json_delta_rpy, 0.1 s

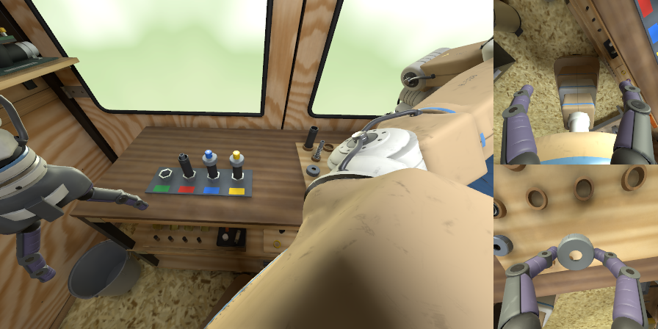R -21 -730 118, 0 -1 -100, -93 -38 1, 48, tips 0 -33 146, 0 32 146. L 347 -1 253, 0 0 -100, 0 -100 0, 126, tips 0 75 146, 0 -74 147. Base. Head -52 45. Camera 75 -68 540, 43 -55 -71, -79 -62 0

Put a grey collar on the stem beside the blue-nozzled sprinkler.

{"right": {"position": {"x": 15.0, "y": 12.6, "z": 10.5}, "rotation": {"roll": 0.4, "pitch": 0.2, "yaw": 3.1}, "grip": 0.26}}
